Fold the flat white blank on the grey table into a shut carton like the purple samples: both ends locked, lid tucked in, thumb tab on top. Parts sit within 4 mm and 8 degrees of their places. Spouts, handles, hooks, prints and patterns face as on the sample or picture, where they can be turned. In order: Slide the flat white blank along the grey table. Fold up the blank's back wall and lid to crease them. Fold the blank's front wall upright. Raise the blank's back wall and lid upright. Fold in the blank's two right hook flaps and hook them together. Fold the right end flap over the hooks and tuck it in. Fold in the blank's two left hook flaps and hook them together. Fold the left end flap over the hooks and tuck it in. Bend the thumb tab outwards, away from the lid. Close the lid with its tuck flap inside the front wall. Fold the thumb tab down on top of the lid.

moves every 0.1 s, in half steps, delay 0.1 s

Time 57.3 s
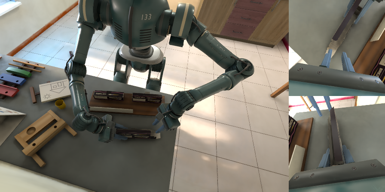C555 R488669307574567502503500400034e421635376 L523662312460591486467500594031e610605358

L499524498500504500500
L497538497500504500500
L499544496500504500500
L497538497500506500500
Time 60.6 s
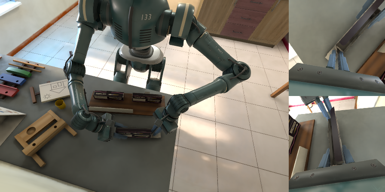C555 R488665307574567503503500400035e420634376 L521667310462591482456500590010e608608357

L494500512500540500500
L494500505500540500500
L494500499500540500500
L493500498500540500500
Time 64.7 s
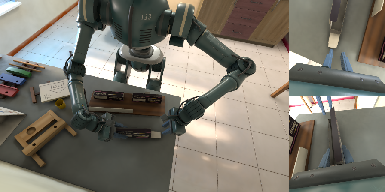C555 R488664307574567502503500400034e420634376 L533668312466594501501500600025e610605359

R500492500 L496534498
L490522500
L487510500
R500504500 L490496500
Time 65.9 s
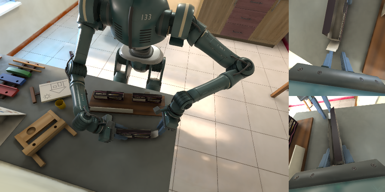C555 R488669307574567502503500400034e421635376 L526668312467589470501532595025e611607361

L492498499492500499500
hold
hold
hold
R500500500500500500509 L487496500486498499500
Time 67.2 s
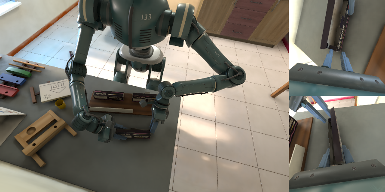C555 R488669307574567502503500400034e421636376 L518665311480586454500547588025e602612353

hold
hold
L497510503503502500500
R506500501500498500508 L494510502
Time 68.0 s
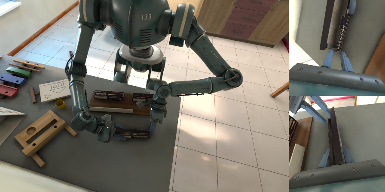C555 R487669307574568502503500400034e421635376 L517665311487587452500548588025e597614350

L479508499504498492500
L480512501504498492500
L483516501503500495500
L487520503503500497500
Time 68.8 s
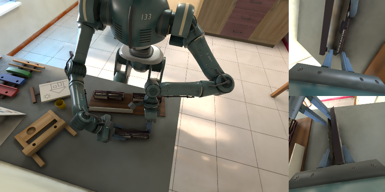C555 R487669307573568502502500400034e421635376 L514665311499587451500549587026e590616346

hold
hold
L497520503
L490516503507504502500
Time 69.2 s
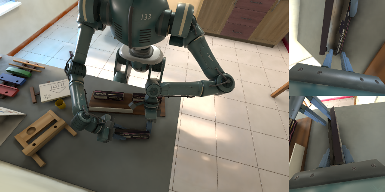C555 R487669307573568501502500400034e421635376 L514665311498587450500550587026e591616346

L490500503506506508500
L494486505507510515500
L516480510512512521500
L535480515516514526500
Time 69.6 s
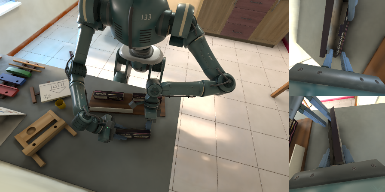C555 R488669307574567503503500400034e421635376 L514664311491588453500547588025e596614348

L530488512512510518500
L512494506505504509500
hold
hold
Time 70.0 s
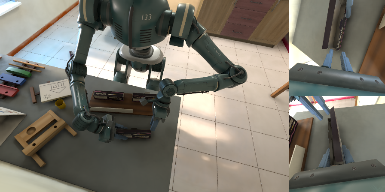C555 R488669307574567503503500400034e421635376 L519661313479589460501541591025e603610353

L512496496509502511517
L524486488516506523500
L529476472518506532500
L514470460518506532500
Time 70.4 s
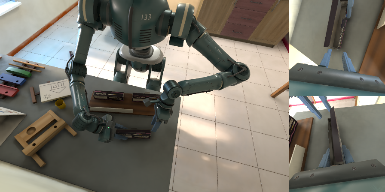C555 R488669307574567503503500400034e421635376 L522660312469589467499534594042e610606359

L485474463518506532500
L457482476517506530500
L440490489517506530500
L435496499520506530500
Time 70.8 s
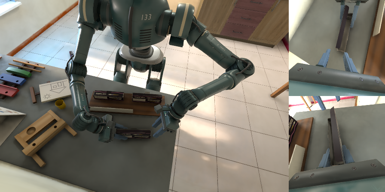C555 R488669307574567502503500400034e421635376 L517655305449583480497521598042e608607357

L434500505520506530500
L435500506517506530500
L435500506517506530500
L439500508516506529500e471526487
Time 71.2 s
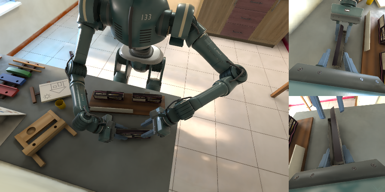C555 R488669307574567502503500400034e421635376 L504655306431572494498507600042e602613353

L461502516511504520500
L485504523
L499506524
L502508522
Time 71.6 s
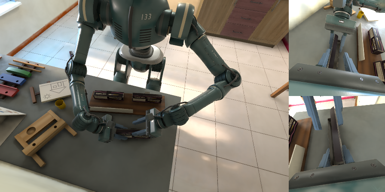C555 R488669307574567503503500400034e421635376 L497655310423564500500500600042e601615354

L501508517
R500502500500502500510 L500506513
hold
R500500500
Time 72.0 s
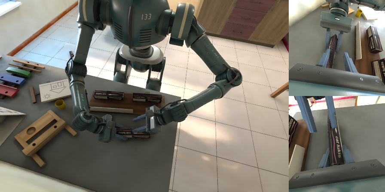C555 R488669307574567502503500400043e421635377 L497656313423564500500500600042e602615355

hold
hold
hold
R500500500500500500497 L500498490
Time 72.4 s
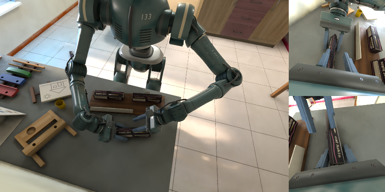C555 R488669307574567502503500400044e421635377 L497657313423564500500500600042e602615355

R500500500500500500496 L499498480502498499500
L499500470
R500500500500500500497 L499502467500498500500
L499506473498496501500
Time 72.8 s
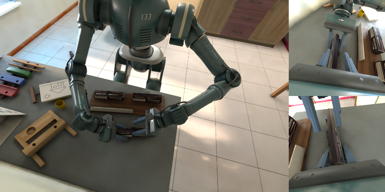C555 R488669307574567502503500400037e421635377 L497657308423564499499500600042e599616353

L500508482
L500506490
hold
L500500500
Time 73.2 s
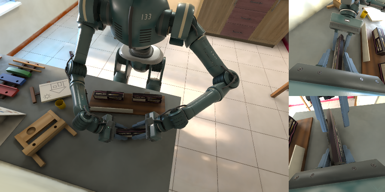C555 R488669307574567502503500400037e421635377 L497658305423564498497500600042e598616352

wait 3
L500504503502496499500
L499508506500494500500
L501508507500496500500
L501508507
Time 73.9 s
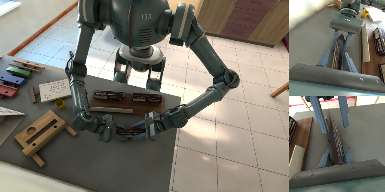C555 R488669307574567502503500400037e421635377 L497659306423564496495500600042e599617353

L499506508
L500506513
L500508513
L499510511
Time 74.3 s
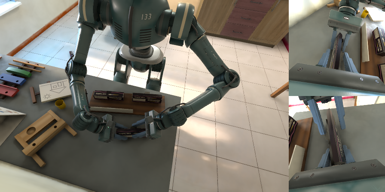C555 R488669307574567502503500400037e421635377 L497659308424564496495500600042e600617354

hold
L500502503
L500490500
L500482500
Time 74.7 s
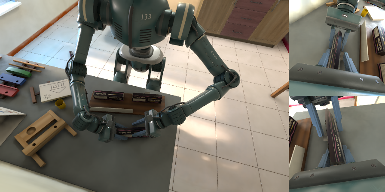C555 R488669307574567502503500400037e421635377 L497661309424564496495500600042e600617354

L500476500
L500478503
L500484503
hold
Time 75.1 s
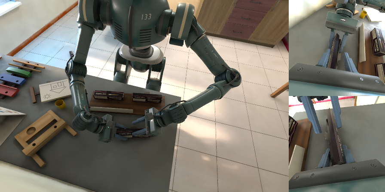C555 R488669307574567502503500400037e421635377 L497656309424564496494500600042e601615354

hold
hold
L523500502
L547502503
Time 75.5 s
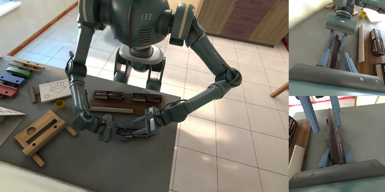C555 R488669307574567502503500400037e421635377 L498656310424564496495500600042e602615355

L572502503
L585502503
L592500502
L586504505500500500460
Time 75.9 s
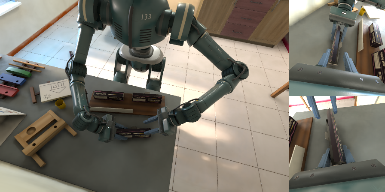C555 R488669307574567502503500400037e421635377 L515656310424564496494500600042e612610363

L552512504500500500460
L514520501500500500460
L492524499
L490524498
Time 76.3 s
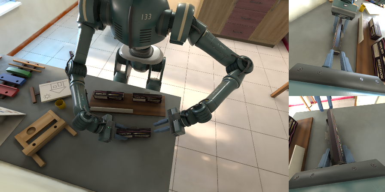C555 R488669307574567502503500400037e421635377 L521659311424564496494500600014e614609366

L494514499
hold
hold
L500500500
R500500500500500500507 L497500500
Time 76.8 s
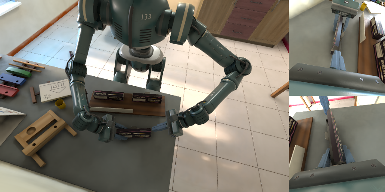C555 R488669307574567502503500400037e421635377 L520661311424564496494500600000e613610366

L482502500
L465504498500498500500
L463510496
L476514496500500500518
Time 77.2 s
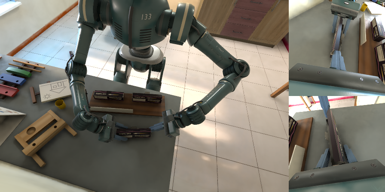C555 R488669307574567502503500400044e421635377 L514662310424564495494500600000e611612363

L490512498
L497504497
hold
hold
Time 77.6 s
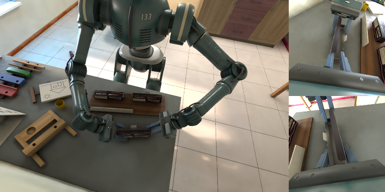C555 R488669307574567502503500400044e421635377 L513664310424564495494500600018e610613363

L500500500
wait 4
L500500500500500500490
hold
hold
hold
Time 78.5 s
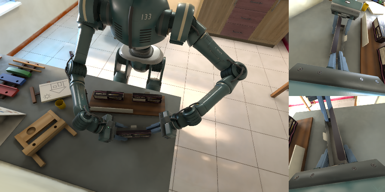C555 R488669307574567502503500400044e421635377 L513664310424564495494500600006e610613363

L501500502
L504498505
L509494508
L515488509
L525484505
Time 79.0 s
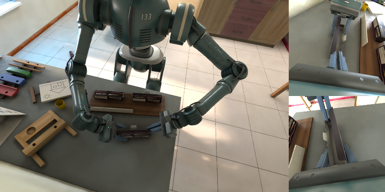C555 R488669307574567502503500400044e421635377 L514663311424564495494500600006e611612364

L537486504
L537482498500500500536
L527472486
L513472481
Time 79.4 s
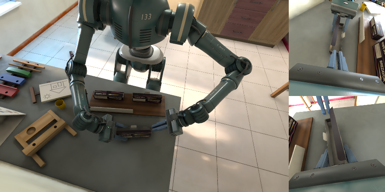C555 R488669307574567502503500400044e421635377 L521660311424564495494500600012e614609367

hold
hold
L500500500
hold
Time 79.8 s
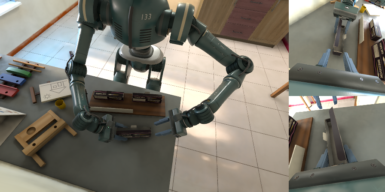C555 R488669307574567502503500400044e421635377 L522656309424564495494500600042e614608366

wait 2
R500502500 L476500496500502500500
R500504500500500500497 L451498493
L427496492500502500500e464518459
L415496494
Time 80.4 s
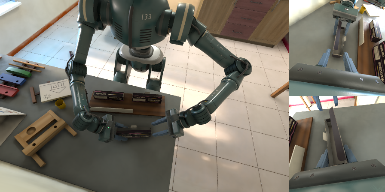C555 R488669307574567502503500400041e421635377 L516656308424564496495500600042e610611361

L409498499500502500500
L413500504
L445502511
L478502518
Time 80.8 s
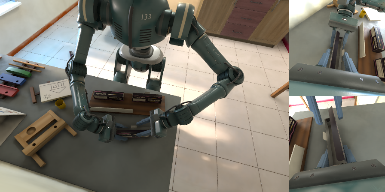C555 R488669307574567502503500400041e421635377 L498656308423564497496500600042e601615353

L498506523
L500508523
L499512521
L501512520
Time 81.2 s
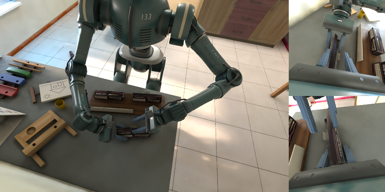C555 R488669307574567502503500400041e421635377 L496656312423564497496500600042e602615355

L500510513
hold
hold
hold
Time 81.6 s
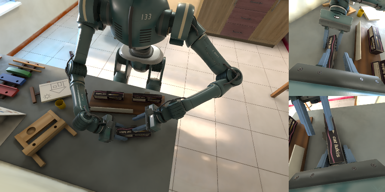C555 R488669307574567502503500400041e421635377 L497658315423564497496500600042e603615356

hold
L503504503500496500500
L503508507500494500500
L503512507
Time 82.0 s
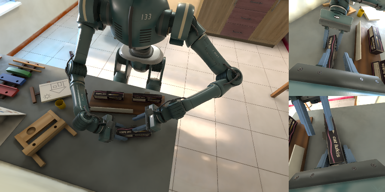C555 R488669307574567502503500400041e421635377 L497659315423564495494500600042e604615356

L503514503500498500500
L502516499
L502512499
L500506500
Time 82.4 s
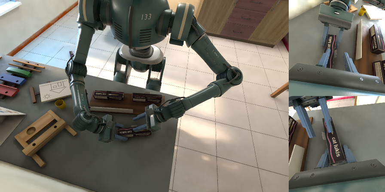C555 R488669307574567502503500400041e421635377 L497662316424564494493500600042e604616357

L500502500
hold
hold
hold
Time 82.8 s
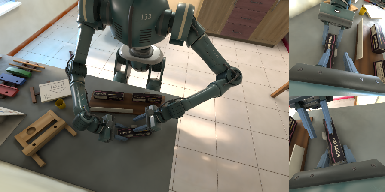C555 R488669307574567502503500400041e421635377 L497662316423564494493500600042e604616357

hold
L500498497500502500500
L499494496500506500500
hold
hold
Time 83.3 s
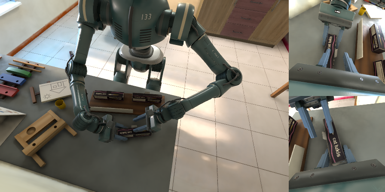C555 R488669307574567502503500400041e421635377 L497661315423564496495500600042e603616357

hold
R500500500500500500497
R499500498500500500496
hold
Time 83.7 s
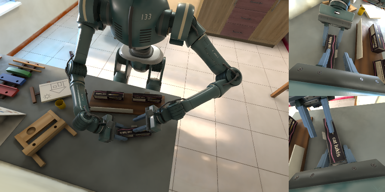C555 R488669307574567502503500400037e421635377 L497661315423564496495500600042e603616357

R500500500500500500497
hold
R500500500500500500497
hold
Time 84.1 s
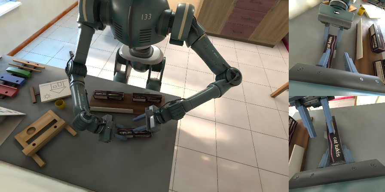C555 R488669307574567502503500400035e421635377 L497661315423564496495500600042e603616357

hold
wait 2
L502502499
hold
hold
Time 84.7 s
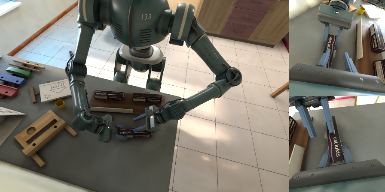C555 R488669307574567502503500400035e421635377 L497661315423564496495500600042e603616357

L502502499502500499500
L501496492
L500492482503500500500
L499490473
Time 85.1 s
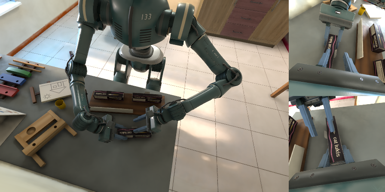C555 R488669307574567502503500400035e421635377 L498661313424564497495499600042e602616356

L500496469503500500500
L502500470506500501500
L503502475507500499500
L500504482506500501500
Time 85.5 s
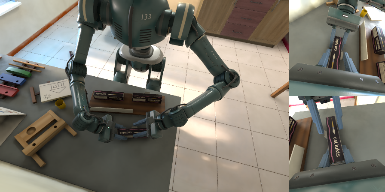C555 R488669307574567502502500400035e421635377 L498660308423564500496495600042e599617353

L500508487
L501520494
L500532497
L500526503
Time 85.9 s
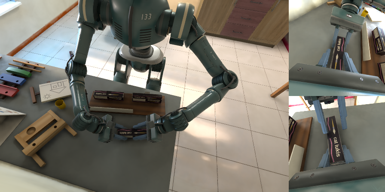C555 R488669307574567502502500400035e421635377 L498662306423563500496494600042e598618353

R501500502502498499500 L504524505
hold
hold
hold
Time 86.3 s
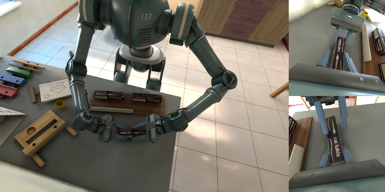C555 R488669307574567502502500400035e421635377 L497662306422562500495494600042e598619353

hold
hold
hold
hold
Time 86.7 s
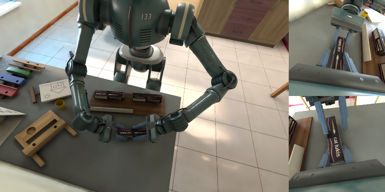C555 R488669307574567502502500400035e421635377 L497662306422562500495494600042e598619353

hold
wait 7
L504522505
L504506505498502494500
L505492506495502494511
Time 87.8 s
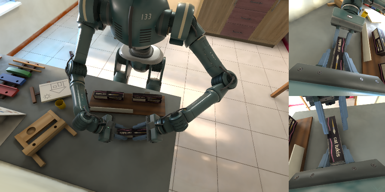C555 R488669307574567502503500400035e421635377 L497662306422562500495494600042e598619353

L513488507493500495500
L523490510495500497500
L530500512496500495500
L530504512
